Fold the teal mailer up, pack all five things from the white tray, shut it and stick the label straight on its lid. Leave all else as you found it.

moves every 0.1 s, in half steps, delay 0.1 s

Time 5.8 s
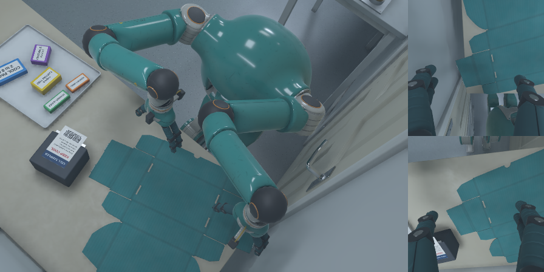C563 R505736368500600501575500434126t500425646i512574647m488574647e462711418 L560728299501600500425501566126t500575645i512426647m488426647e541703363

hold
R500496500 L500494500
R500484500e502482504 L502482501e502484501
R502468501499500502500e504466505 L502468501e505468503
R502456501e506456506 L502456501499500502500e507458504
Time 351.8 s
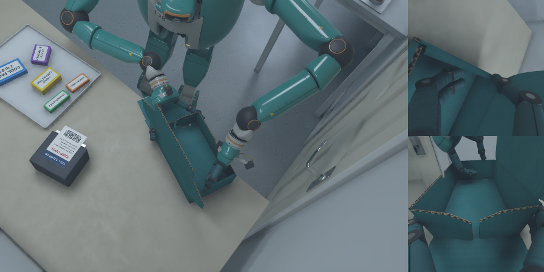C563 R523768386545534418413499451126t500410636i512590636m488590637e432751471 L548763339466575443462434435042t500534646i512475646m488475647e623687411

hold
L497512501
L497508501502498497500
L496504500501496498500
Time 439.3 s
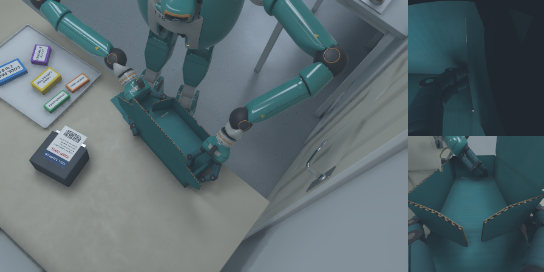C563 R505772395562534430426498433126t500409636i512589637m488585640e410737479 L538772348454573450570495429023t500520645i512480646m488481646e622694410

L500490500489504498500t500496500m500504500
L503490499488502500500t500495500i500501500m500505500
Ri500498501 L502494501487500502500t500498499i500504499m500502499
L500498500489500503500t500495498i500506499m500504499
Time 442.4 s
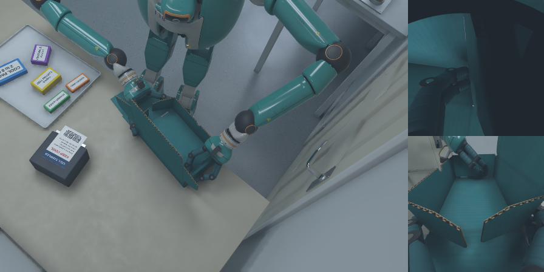C563 R505772395562534429425498434126t500409635i512589637m488585640e410738479 L537770349445570455568507427020t500519646i512481646m488484646e623691411

Rt500512507i500490505m500491505 Lt500491497i500501500m500502499
Rt500512507m500491505 Lt500491496m500502499
Rt500510505 Lt500490496
Rt500507504i500497502m500493503 Lm500502499
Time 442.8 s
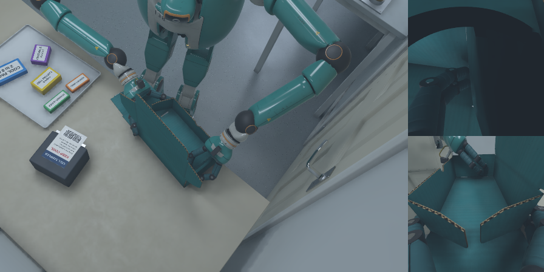C563 R505772395562534430425498433126t500412637i512584639m488583641e409737480 L537770349445570455568507427019t500519646i512481646m488484646e623691411

Rt500505503i500499501m500495502 Lt500490496
Rt500503502i500500501m500497501 Li500509499m500512497
Rt500502501m500498501 Li500515494m500515494
Rt500502501i500499500 Li500515494
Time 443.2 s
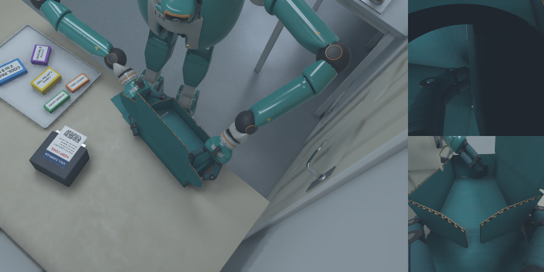C563 R505772395562534430426498433126t500411637i512586639m488584641e409737479 L537770348445570455568507427015t500518645i512485646m488487645e623691411

Rt500501501i500499500m500498501 Lt500490497i500515493m500508496
Rt500502502 Li500514492m500502499
Rt500505503i500497502m500496502 Li500514492
Rt500507504 Lt500490496m500499500
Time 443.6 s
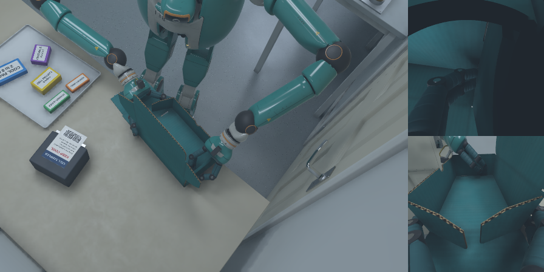C563 R505772395562534430425498433126t500411636i512587638m488584641e409737479 L537770349445570455568507427005t500518645i512497640m488494643e623691411

Rt500505503i500498502m500497502 Li500513492m500501499
Ri500498501m500498501
Rt500503502
Rt500502501i500498501 Lm500503498
Ri500499500 Lm500506497
R501500498 Lm500508496
Rt500505503i500498501m500497502
Rt500507504i500496502m500495502 L499502502500500504500
Rt500509505i500494503m500493503 L500502500501500510500
L500502500500500512500
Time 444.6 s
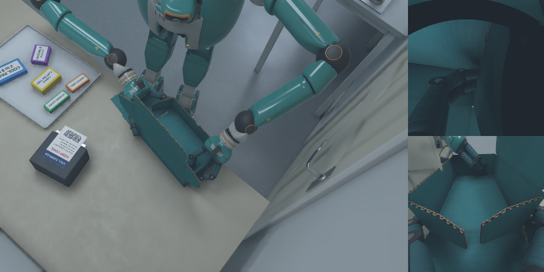C563 R505772395562534430425498433126t500411636i512586638m488584641e410738479 L537771349443569455568508427005t500519645i512498640m488496641e623692411

Ri500495503 L500502500499500509500
Rt500509505i500494503
Rm500493503
hold
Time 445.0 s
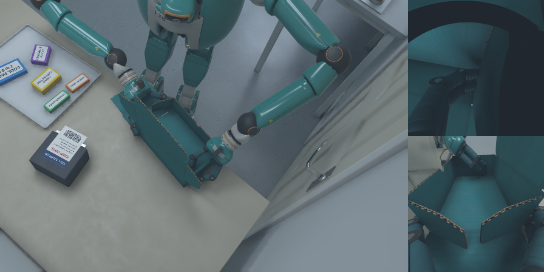C563 R505772395562534430425498433126t500411637i512585639m488583641e410738479 L537771349440566455568512427005t500519645i512498640m488496642e624693412

Ri500495503
L499500502499500502500
L499502502497500505500
L500504500496500507500
hold
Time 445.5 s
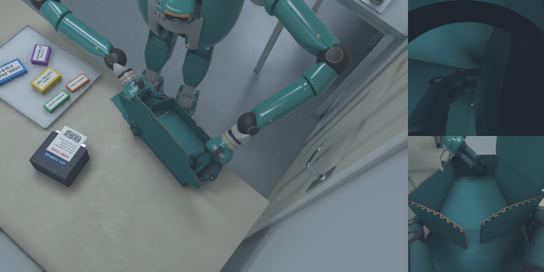C563 R505772395562534429425498433126t500411637i512586639m488583641e410738479 L537771348439564453568512427005t500519645i512499640m488496642e626696412

hold
L500504500497500505500
Rt500508504m500494503 L500504500495500509500
L502504501495500509500
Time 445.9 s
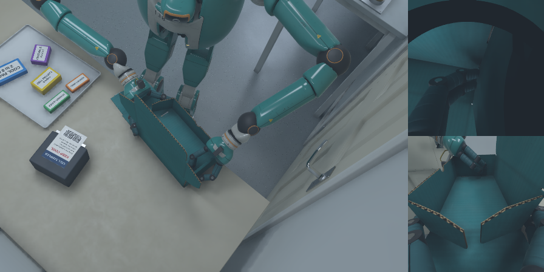C563 R505772395562534429425498433126t500412637i512586639m488583641e410738479 L537770349438563453568512427005t500519645i512499640m488496642e626697413

Rt500507504
Rt500508504
Rt500509505i500493504m500492504
Rm500493504
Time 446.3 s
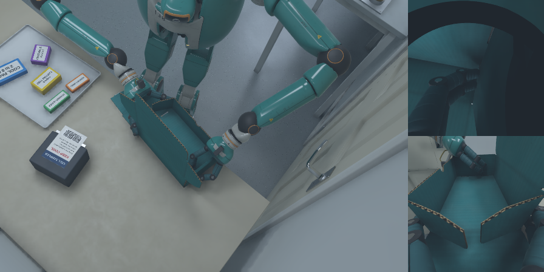C563 R505772395562534429425497433126t500412637i512586639m488584640e410738479 L537770349438563453568512427005t500519645i512499640m488496641e627697413

L499510497494500506500
Rt500508505i500494503 L499512497493500507500
Rt500507504i500496502m500494503 L498514499
Rt500505503i500498501m500496502 L497516498495502509500
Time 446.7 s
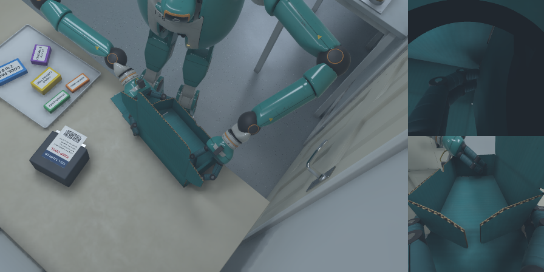C563 R505772395562534429425497433126t500412637i512585639m488584641e410738479 L537770349438562452568511428005t500519645i512499639m488496641e627698413

Rt500503502i500499501m500497502 L498516496494502510500
Rt500502501m500498501
Rt500501501i500500501
Ri500500499
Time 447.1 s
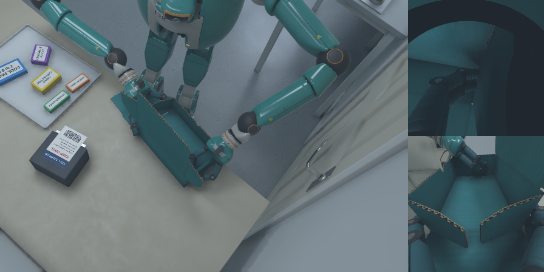C563 R505772395562534429425498433126t500411636i512587639m488584641e410738479 L536771349438562452568511427005t500519645i512499639m488496641e627698413

Rt500501500i500500499m500498501
Ri500500499 L497518498493502512500
Rt500501500i500501499 L498520496490500513500
Rt500503502i500499501m500497502 L498522496489500514500
Rt500506504i500495503m500494503 L498524496491502515500
